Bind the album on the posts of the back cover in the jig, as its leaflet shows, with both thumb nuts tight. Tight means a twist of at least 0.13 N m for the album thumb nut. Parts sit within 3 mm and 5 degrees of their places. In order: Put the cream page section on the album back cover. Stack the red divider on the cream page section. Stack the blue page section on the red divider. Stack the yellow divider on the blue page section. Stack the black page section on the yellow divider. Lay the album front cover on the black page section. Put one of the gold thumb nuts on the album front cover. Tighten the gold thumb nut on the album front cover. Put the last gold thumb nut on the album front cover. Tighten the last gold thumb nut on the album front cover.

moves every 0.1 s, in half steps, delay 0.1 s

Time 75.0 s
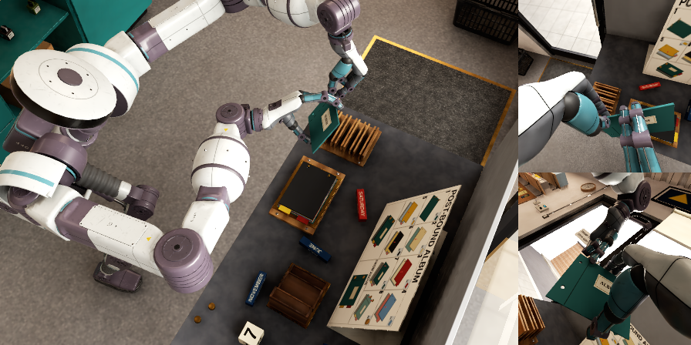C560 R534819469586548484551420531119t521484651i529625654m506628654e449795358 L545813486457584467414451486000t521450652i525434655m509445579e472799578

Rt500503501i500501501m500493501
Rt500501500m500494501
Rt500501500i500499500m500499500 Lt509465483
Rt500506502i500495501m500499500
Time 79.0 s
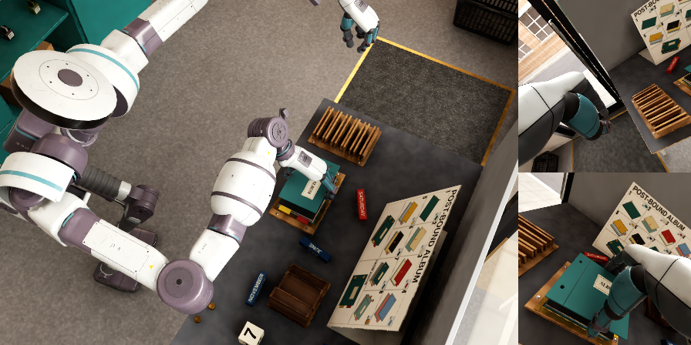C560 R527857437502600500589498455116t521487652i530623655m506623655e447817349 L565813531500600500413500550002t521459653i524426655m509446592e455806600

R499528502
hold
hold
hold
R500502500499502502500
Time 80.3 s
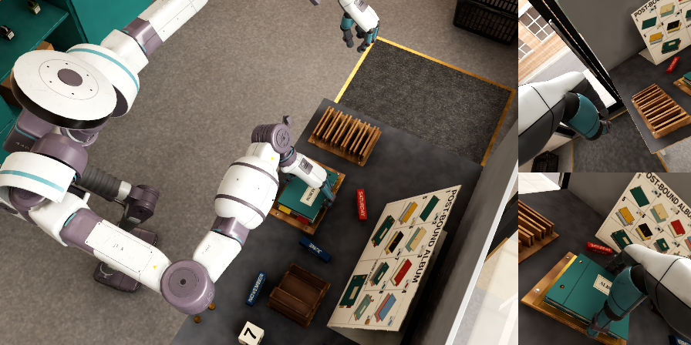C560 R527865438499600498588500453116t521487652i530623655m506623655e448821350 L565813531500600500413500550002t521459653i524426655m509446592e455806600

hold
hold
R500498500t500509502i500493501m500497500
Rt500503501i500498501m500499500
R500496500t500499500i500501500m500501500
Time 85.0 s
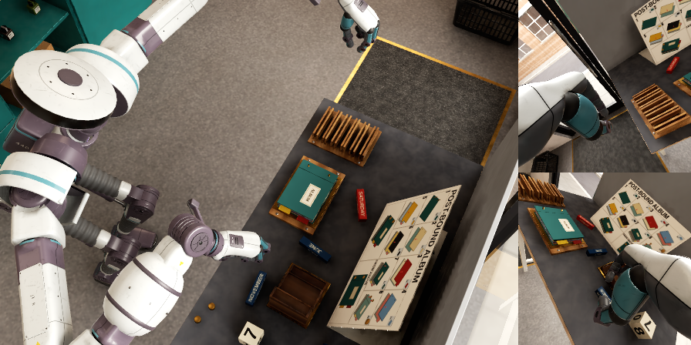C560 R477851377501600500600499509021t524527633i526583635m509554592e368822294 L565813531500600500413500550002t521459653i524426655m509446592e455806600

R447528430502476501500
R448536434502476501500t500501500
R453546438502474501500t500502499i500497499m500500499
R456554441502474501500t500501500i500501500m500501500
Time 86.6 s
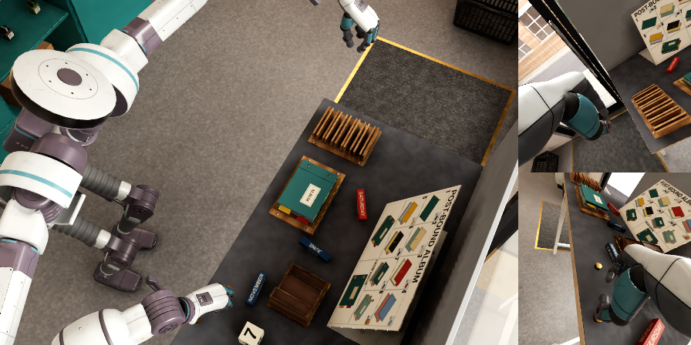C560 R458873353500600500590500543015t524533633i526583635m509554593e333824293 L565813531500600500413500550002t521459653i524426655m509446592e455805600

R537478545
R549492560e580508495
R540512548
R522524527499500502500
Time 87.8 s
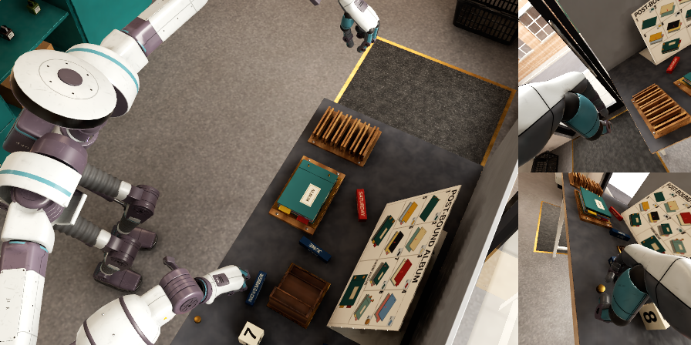C560 R468873365500600500590500543015t524533633i526583635m509554593e349827293 L565813531500600500413500550002t521459653i524426655m509446592e455806600

R506508505
R505510504
R503512503
R502512501
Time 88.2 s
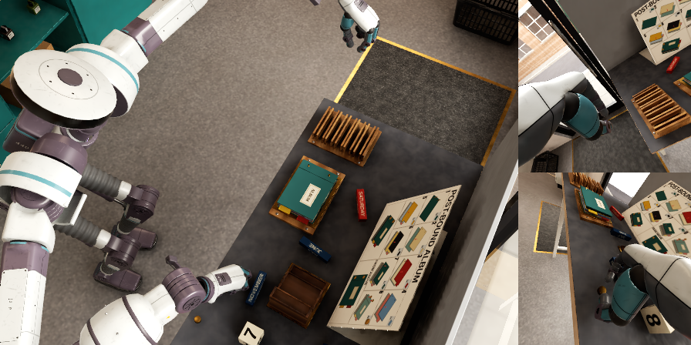C560 R469875366500600500590500543015t524533633i526583635m509554593e350828293 L565813531500600500413500550002t521459653i524426655m509446592e455806600

R500512500
R500512500
R500512500
R500512500
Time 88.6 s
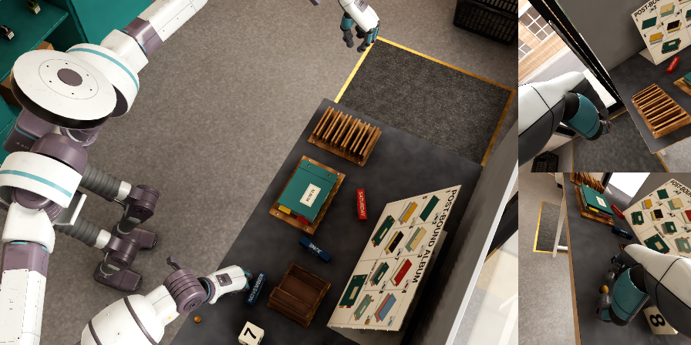C560 R469878366500600500590500543015t524533633i526583635m509554593e350828293 L565813531500600500413500550002t521459653i524426655m509446592e455806600

R500512500
R500500500i500501501
hold
hold
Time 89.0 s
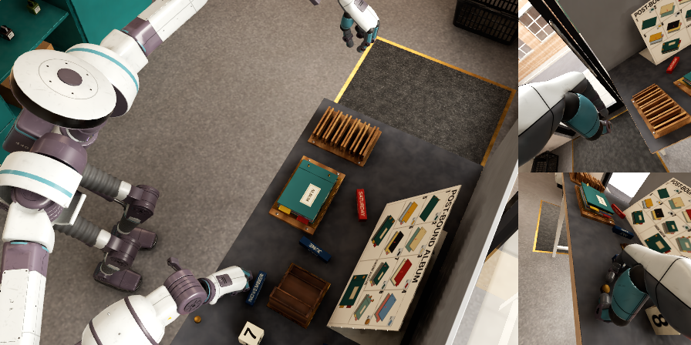C560 R469878366500600500590500543015t524533633i526583635m509554593e350829293 L565813531500600500413500550002t521459653i524426655m509446592e455806600

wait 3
R498498499t500501500i500499500
R497494500t500505500i500496500
Ri500495500
Ri501495500
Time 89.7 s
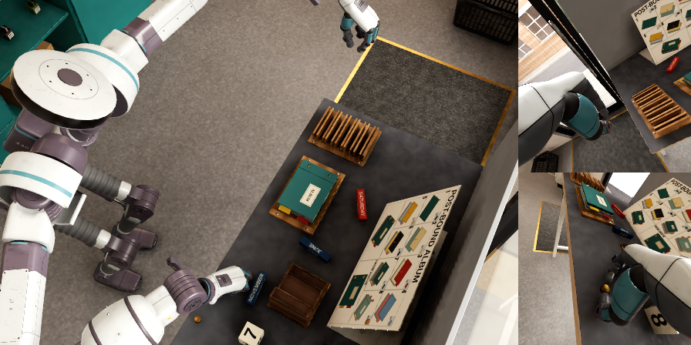C560 R469877366500600500590500543012t524536633i526581635m509554593e350828293 L565813531500600500413500550002t521459653i524426655m509446592e455806600

R500498500i501495500
Rt500501500i501495500
Rt500502500i500495500
Rt500503500i500495500
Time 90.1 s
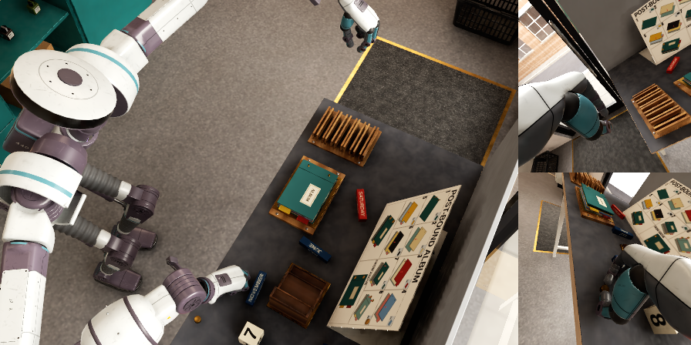C560 R468877366500600500590500543006t524538633i527574635m509554593e350828293 L565813531500600500413500550002t521459653i524426655m509446592e455806600

Rt500504500i500498500
Rt500501499i500499499m500500499
R500500500t500502498i500497498m500500497
Rm500499496
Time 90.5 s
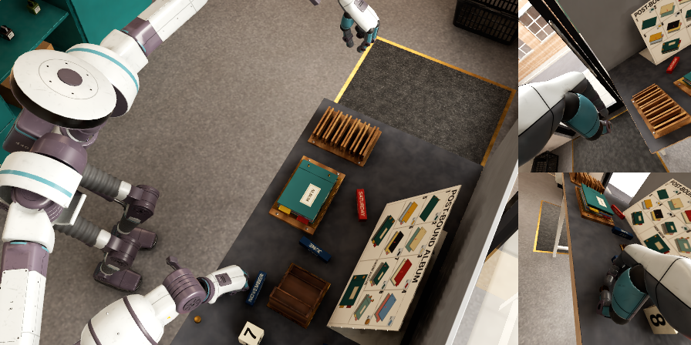C560 R468877366500600500590500543004t524540633i527573635m509554593e350828293 L565813531500600500413500550002t521459653i524426655m509446592e455806600

Rt500503499i500496499m500500496
Rm500500496
Rt501504499i501496499m500500496
Rt501506498i501496498m500500496
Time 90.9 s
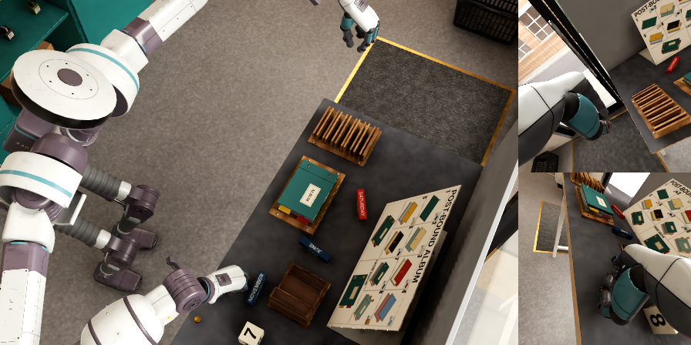C560 R468877366500600500590500543003t524539633i527572635m509554587e350828293 L565813531500600500413500550002t521459653i524426655m509446592e455806600

R500500500i501495498m500500496
R500494500
R500488500t501507498i501494498m500500496
R500482500
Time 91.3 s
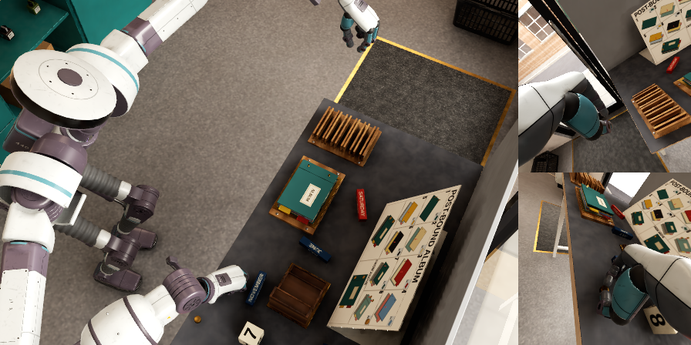C560 R468876366500600500590500543003t524540633i527572636m509554583e350828293 L565813531500600500413500550002t521459653i524426655m509446592e455806600

R500480500
R503474503i501494497m500501498
R509466508
R529456528500502500500
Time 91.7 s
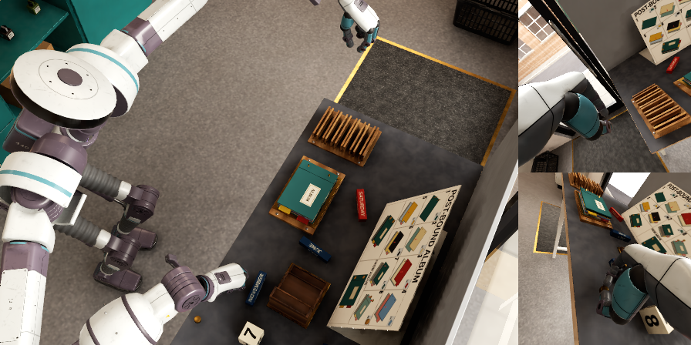C560 R469871367500600500590500543003t524540634i527571636m509555579e352827293 L565813531500600500413500550002t521459653i524426655m509446592e455806600

R548446549500504500500
R560440562500504500500e599488511
R563438565500504500500
R563436565500504500500
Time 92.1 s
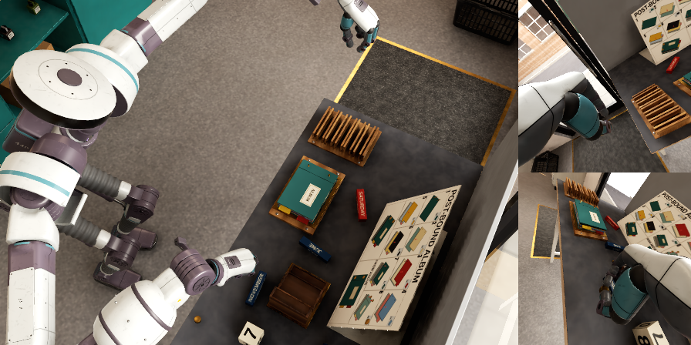C560 R479860376500600500591500541003t524540634i527571636m509555579e370825295 L565813531500600500413500550002t521459653i524426655m509446592e455805600

R562436566500504500500
R563438565500504500500
R565438566498504499500e601470536
R565444569498504499500e597464541
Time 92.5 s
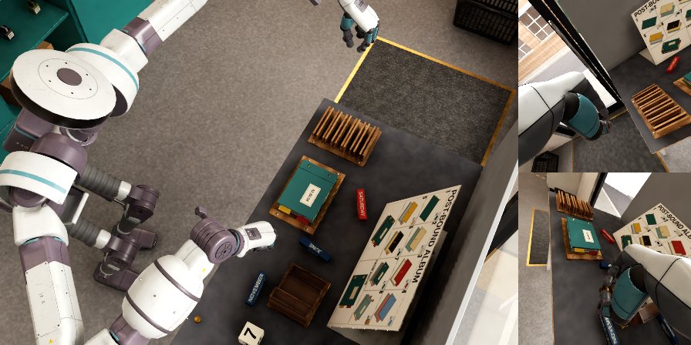C560 R491847390499600500593501538003t524540634i527571636m509555579e393821302 L565813531500600500413500550002t521459653i524426655m509446592e455805600

R568450571500506497500
R571464574501506498500
R572474575500506500500
R574488580498504499500e591482563
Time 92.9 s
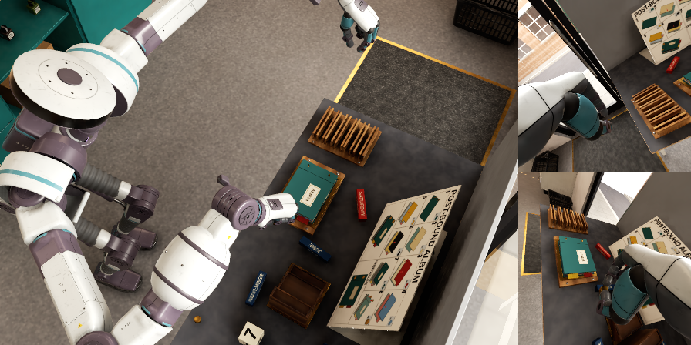C560 R506838405499600501594500534003t524540634i527571636m509555579e413816313 L565812531500600500413500550002t521459653i524426655m509446592e455805600

R574498580500504497500e584484565
R573512578500506497500e577494564
R572526575500506497500e571502564
R570540576500504497500
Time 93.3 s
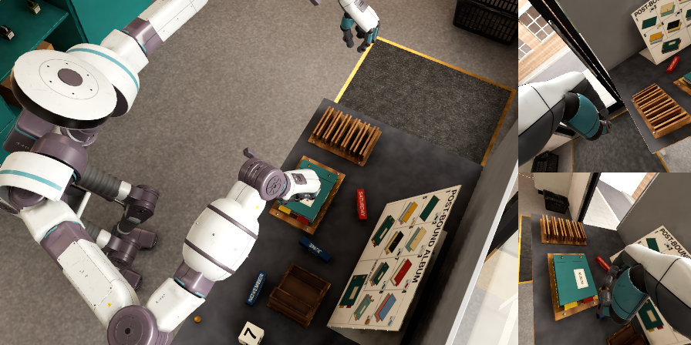C560 R521838421499600500595501531003t524540634i527571636m509555579e430814327 L565813531500600500413500550002t521459653i524426655m509446592e455806600

R568548571500504497500
R566556570500504497500
R565556569500506497500e555520568
R562556569e550518567
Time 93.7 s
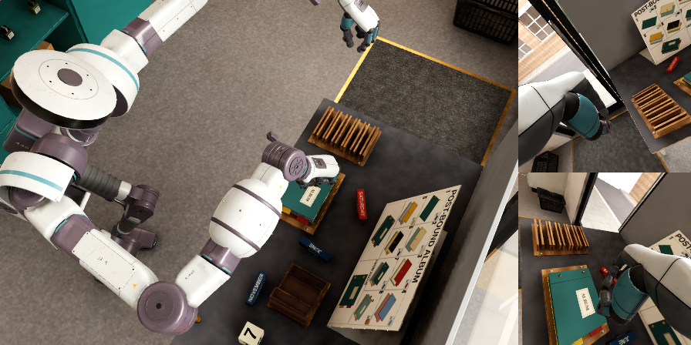C560 R535848436499600500596501528003t524540634i527571636m509555579e442818342 L565813531500600500413500550002t521459653i524426655m509446592e455805600

R557556562500504497500e541520559
R537556540
R518546516
R504528501
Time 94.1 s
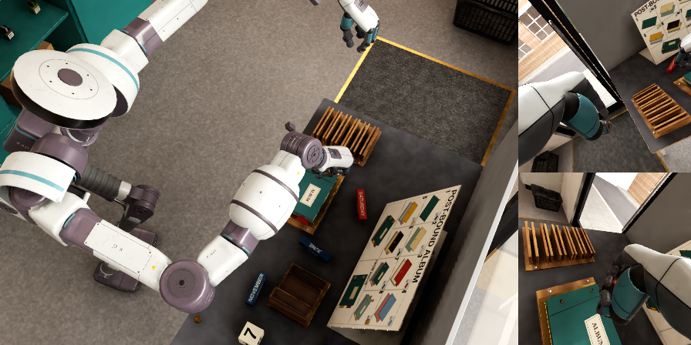C560 R545859447499600500597501526003t524540634i527571636m509555579e449822351 L565813532500600500413500550002t521459653i524426655m509446592e455806600

R498512499501500498500
hold
hold
hold
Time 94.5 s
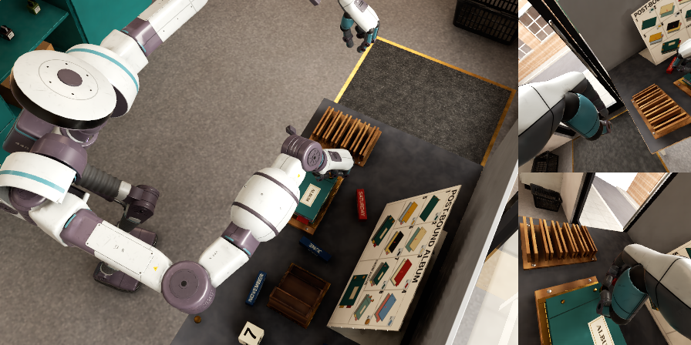C560 R545861447500600500597500526003t524540634i527571636m509555579e449823351 L565812531500600500413500550002t521459653i524426655m509446592e455806600

R499502502503500500500
R498502506504500501500
R497504510506500502500
R497504510506500502500
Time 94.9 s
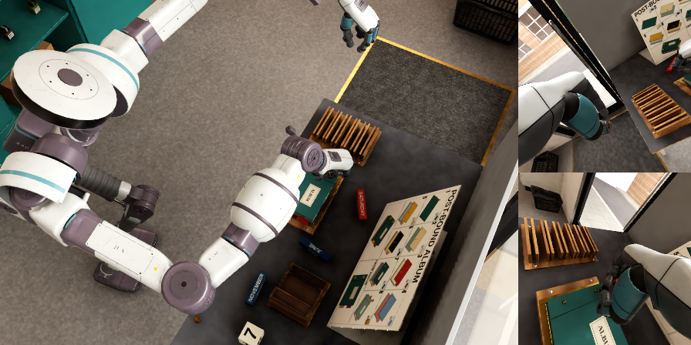C560 R545862448500600502597500526003t524540634i527571636m509555579e449824351 L565813531500600500413500550002t521459653i524426655m509446592e455806600

R498506509506500502500
R499508507504500501500
R500510506504500501500
R500510503
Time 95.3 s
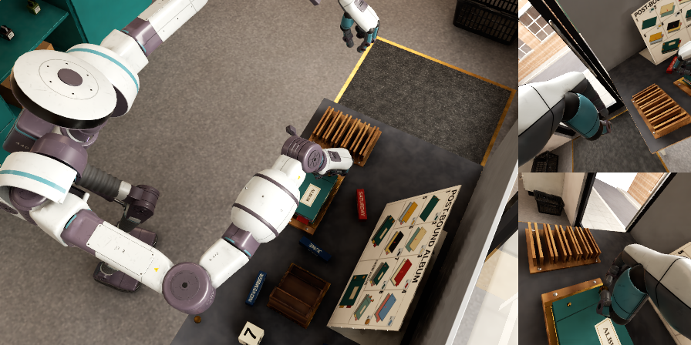C560 R544863450498600506597500526003t524540634i527571636m509555579e449826351 L565813531500600500413500550002t521459653i524426655m509446592e455806600

R502510501
R503508500
R503508500
hold
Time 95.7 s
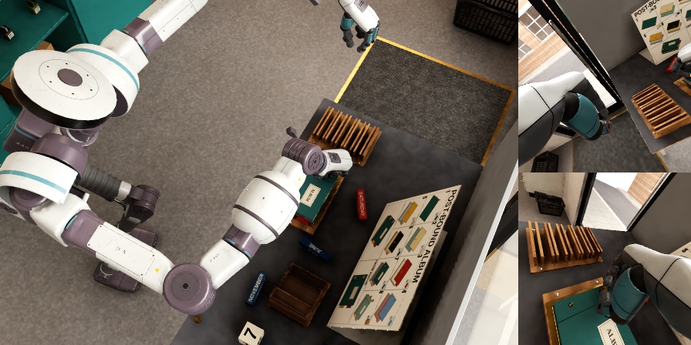C560 R544865451498600507597500526003t524540634i527571636m509555579e449828351 L565813531500600500413500550002t521459653i524426655m509446592e455806600

R501502498
R500500500
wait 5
R501500498500504500500
R498500499500512500500
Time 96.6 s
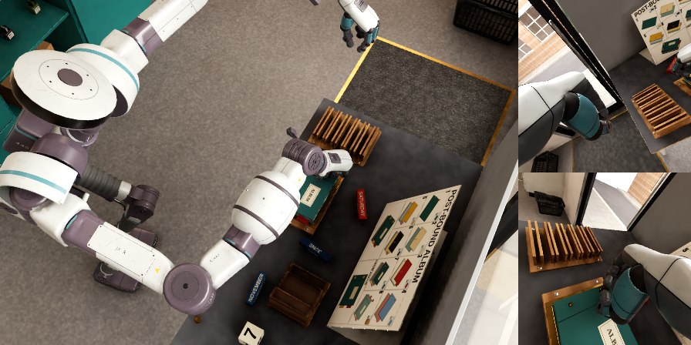C560 R544865451498600507597500525003t524540634i527571636m509555579e449828351 L565813531500600500413500550002t521459653i524426655m509446592e455806600

R498502499500520500500
R497502500500526500500
R497502500500532500500
R497502500500536500500
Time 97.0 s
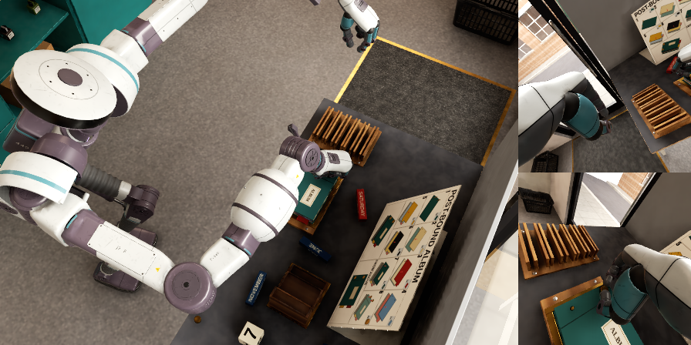C560 R544865450499600507599500510003t524540634i527572636m509555579e450827352 L565813531500600500413500550002t521459653i524426655m509446592e455806600

R497502500499538502500
R497502500499540502500
R497502500498532499500
R499502502498518499500
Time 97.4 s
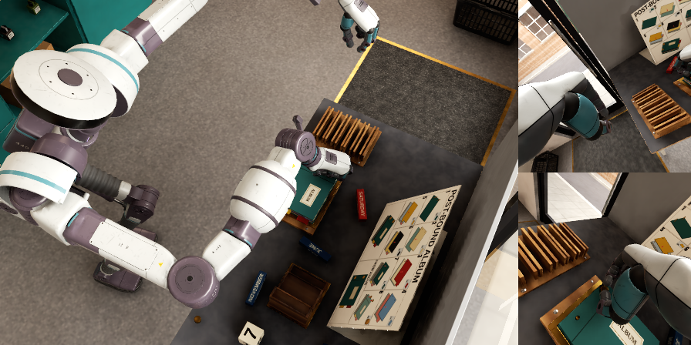C560 R544865450501600508599501483003t524540634i527572636m509555579e452826356 L565813531500600500413500550002t521459653i524426655m509446592e455806600

hold
R500502500
hold
Rt501504498i500497498
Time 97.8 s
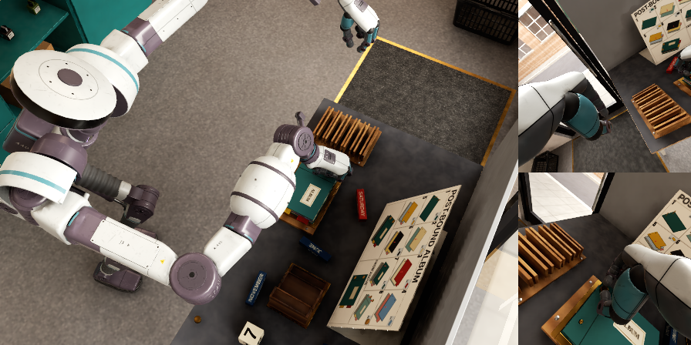C560 R544865450502600507598500479003t524540634i527572636m509555579e452826357 L565813531500600500413500550002t521459653i524426655m509446592e455806600

Rt500501500i500499500
R500502500496500502500t500499500i500501500
R499502502489500504500
R499502502486500504500t500498500i500502500
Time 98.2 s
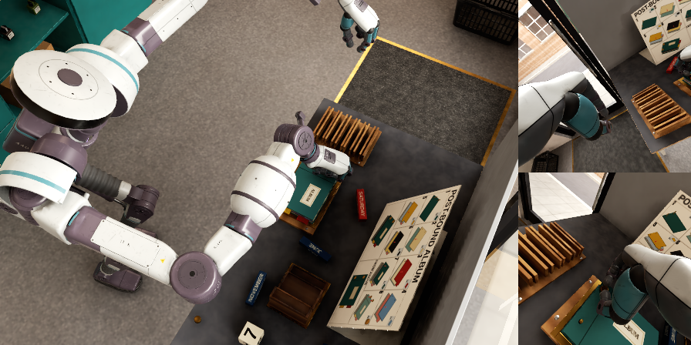C560 R544865450500600504598500479004t524539634i527573636m509555579e453825359 L565813531500600500413500550002t521459653i524426655m509446592e455806600

R500500503t500498500
Rt500495500i500505500
Rt500497500i499507500m500499506
Rt500500499i499505500m500498509
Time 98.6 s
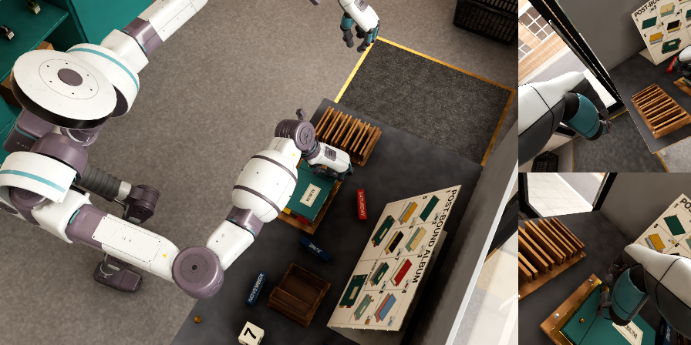C560 R544865450499600500598501479011t524535634i527578636m509555580e454824360 L565813531500600500413500550002t521459653i524426655m509446592e455806600

R500498500500496500500i499501500m500498509
R500500500500486500500t500502500m500500507e493494486
R501500498500476500500m500501505
R501500498500466500500
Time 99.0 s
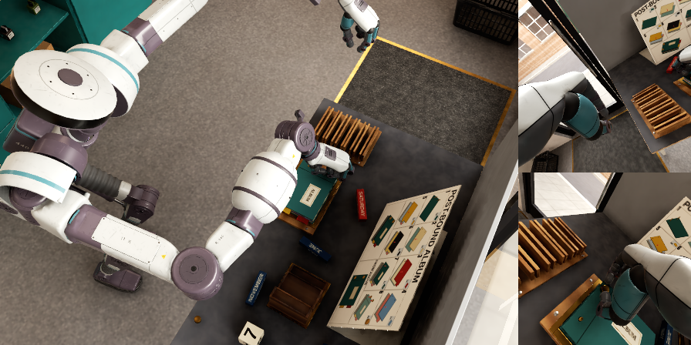C560 R544865450500600499599500488009t524537633i526579636m509554591e453823358 L565813531500600500413500550002t521459653i524426655m509446592e455806600

R502500501500452500500
R503500500503432500500m500500501e480512465
R504500498503420500500e479502463
R503500500503418500500
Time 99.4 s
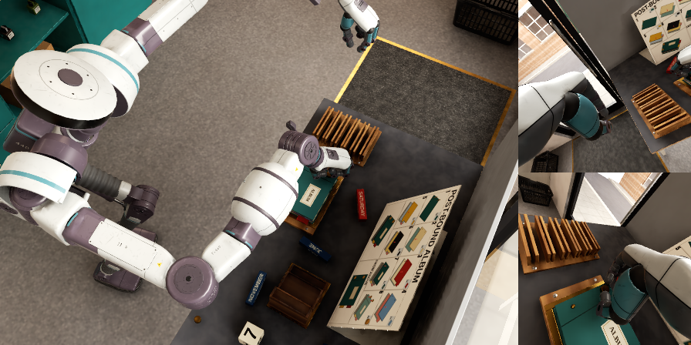C560 R544865450500600499595501532008t524538634i526579636m509554593e449825352 L565813531500600500413500550002t521459653i524426655m509446592e455806600

R503500503504420501500
R503500503504420501500
R503500503504420501500e510528519
R500500503503420503500
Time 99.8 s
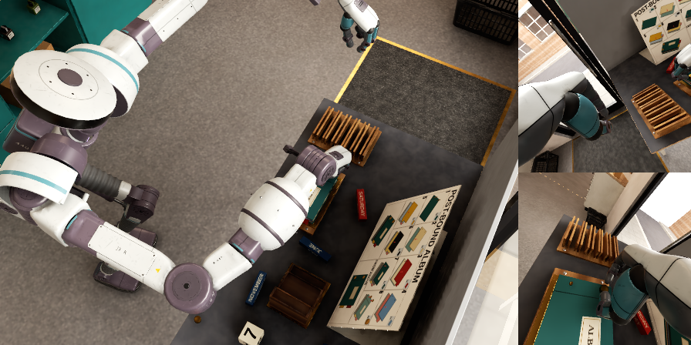C560 R545865451500600499563501578008t524538634i526579636m509554593e450830353 L565813531500600500413500550002t521459653i524426655m509446592e455806600

R499502504502418501500
R500502506502414501500e533504566
R500502506502432501500
hold
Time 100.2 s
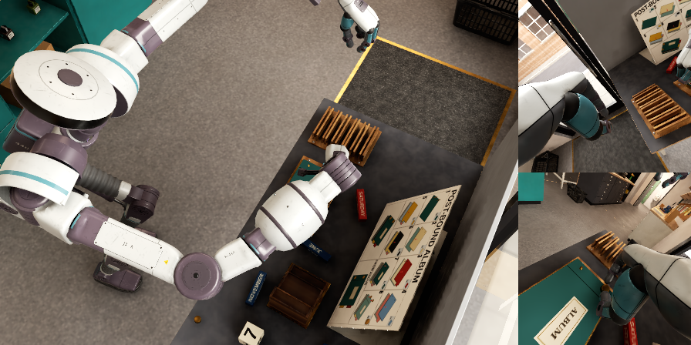C560 R545865451501600500512500599008t524538634i526579636m509554593e455832364 L565813531500600500413500550002t521459653i524426655m509446592e455806600

R497500500500492503500
R498498499
hold
hold
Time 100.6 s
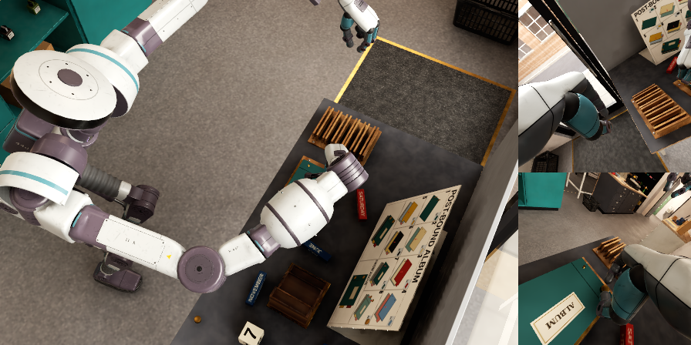C560 R545865451500600500509500600008t524538634i526579636m509554593e456832365 L565812531500600500413500550002t521459653i524426655m509446592e455806600

hold
R502500501500502500500t500502500i500497500
R502500501500506500500t500504500i501494500
R502500501500508500500t500504500
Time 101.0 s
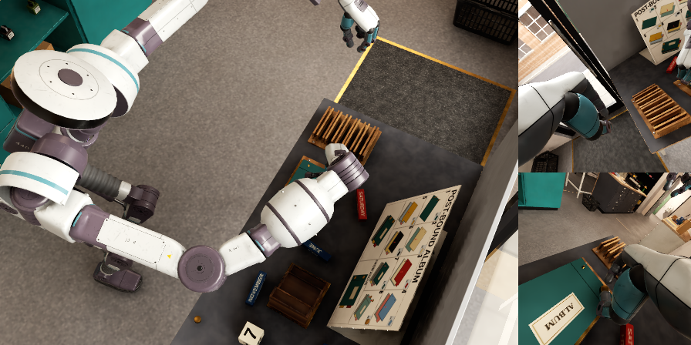C560 R545865452500600500510500599005t524539634i526576636m509554593e456832365 L565813531500600500413500550002t521459653i524426655m509446592e455806600

R500500500500510500500t500499500i501494500
R500500500500518500500i500494499
R500500500498528499500t500500499i500499499
R500500497498550499500t501505498i501498498m500500499e480486456
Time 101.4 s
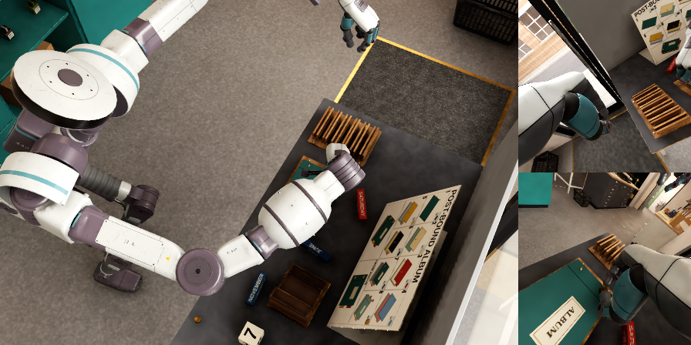C560 R545865452500600500523500597004t524538634i527571636m509554593e454832362 L565813531500600500413500550002t521459653i524426655m509446592e455806600

R500500494498570499500m500500497
R498500496500580500500i500498499m500500496e472464447
R498500496501580498500t501504499i500496499m500500496
R498500499500578497500t501505498i500495498m500500496e487478475
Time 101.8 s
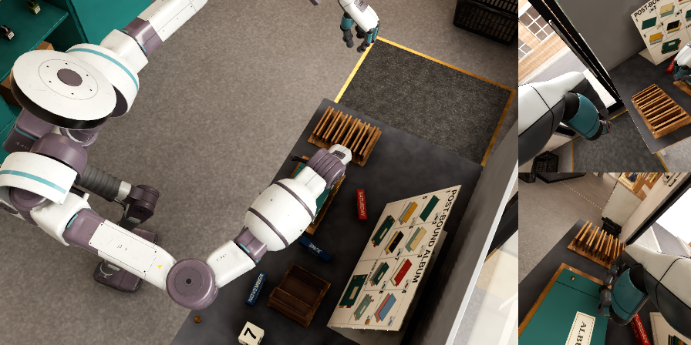C560 R545865451499600499569501572003t524540633i527572635m509554589e449825352 L565812531500600500413500550002t521459653i524426655m509446592e455805600

R498502499500578497500t501506498m500500496
R498502499498578499500i501494497m500500497
R497502500498582499500t502507497m500501497
R497502500498590499500e520470535
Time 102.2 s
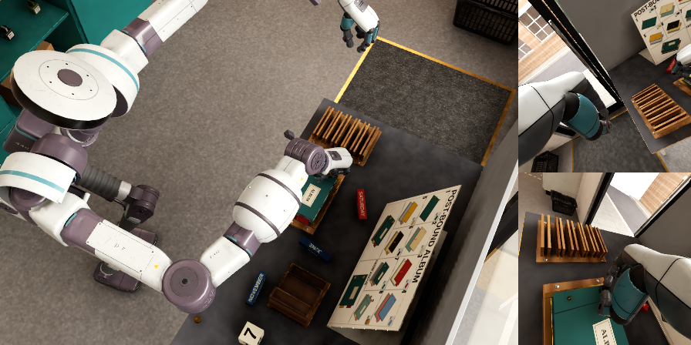C560 R544865450499600500597501524003t523540633i527572636m509555584e450821352 L565812531500600500413500550002t521459653i524426655m509446592e455806600

R496502502497596500500t502508497i501492496m500501497
R496500502496600499500e535470573
R496500505496604499500t502509497i502491496m500500497
R496500505494604500500e542486602
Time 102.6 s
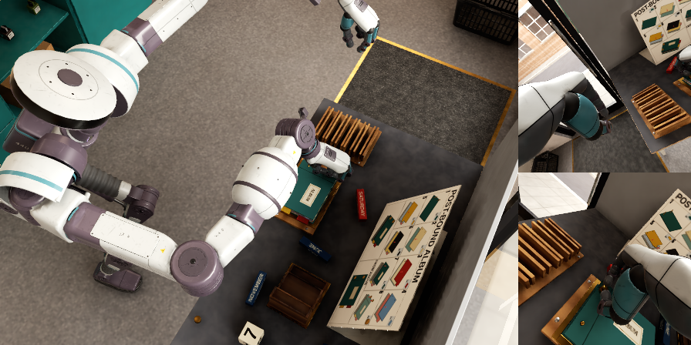C560 R544865450500600501589501455003t523540633i527572636m509555581e456817365 L565812531500600500413500550002t521459653i524426655m509446592e455806600

R495502506496604502500e538456612
R496502507496604502500e529414620
R498500509494604500500e521412626
R499500507496604502500e521458623
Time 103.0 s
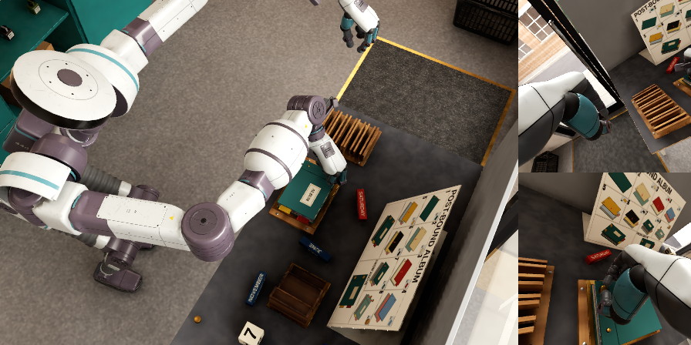C560 R543865450500600501536501407003t523541634i527572636m509555580e461804387 L565812531500600500413500550002t521459653i524426655m509446592e455805600

R501500508496596502500e515490611
R500500506497560503500
R502500504m500501499
hold
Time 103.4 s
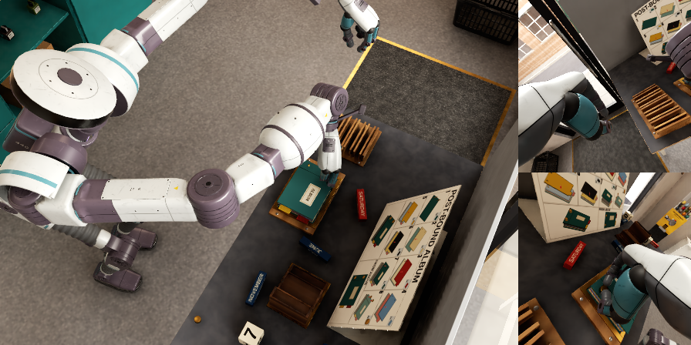C560 R543865451500600500491500400002t523541634i527573637m509556579e463803401 L565813531500600500413500550002t521459653i524426655m509446592e455805600

hold
R503500503500490500500t502506497i501493496
R503500503500480500500t500502499i500498499
R502500501500468500500t500499500i500501500e495480478
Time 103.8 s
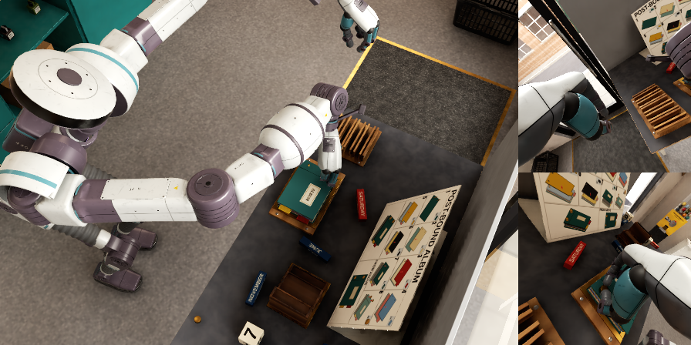C560 R543865451500600500498500400003t523542634i527573637m509556579e463803400 L565812531500600500413500550002t521459653i524426655m509446592e455805600

R503500500500458500500
R504500498500430500500t500498500i500501500
R503500497502402501500t500498500i500501500e473468403
R501500496502386501500t500496500i500503500m500499501
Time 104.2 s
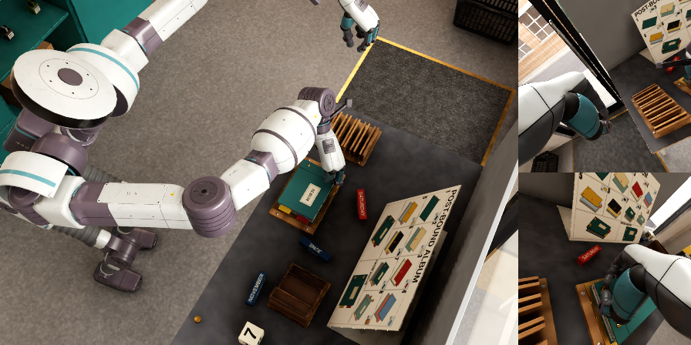C560 R544866451499600499544500410005t523540633i527575637m509556579e460797388 L565813532500600500413500550002t521459653i524426655m509446592e455806600

R502498494503384500500t500496500i499506499m500499505e461486380
R504500495503384500500t500498500i499504499m500498509
R504500495503386500500t501500500m500499509e457514387
R504502498504394501500m500500507e459516404 Le500496500
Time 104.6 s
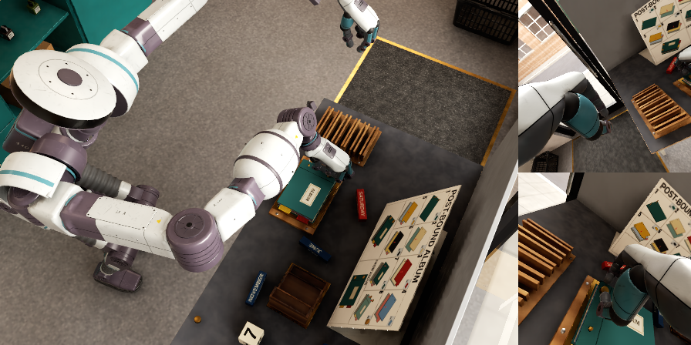C560 R544866451499600498596500472009t523537633i526579636m509554587e453797365 L565813531500600500413500550002t521459653i524426655m509446592e455805600

R504498498506404500500m500500505e466514423
R503500500506412500500
R503500500506420500500e481538452
R503502500504426501500
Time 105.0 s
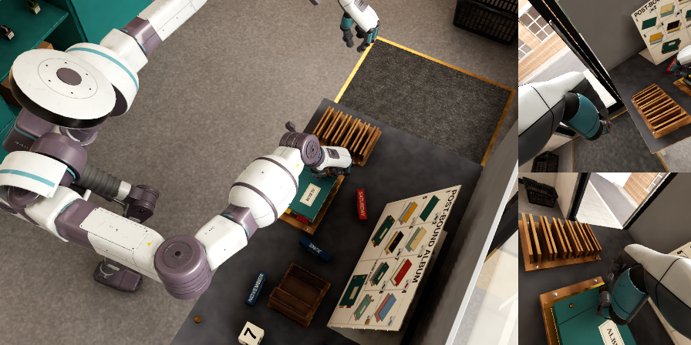C560 R544865451500600498594501535009t524537633i526579636m509554592e448801353 L565812531500600500413500550002t521459653i524426655m509446592e455805601

R506500500504428501500
R504500501504428501500
R502502501503428503500
R500500503503428503500e522596524
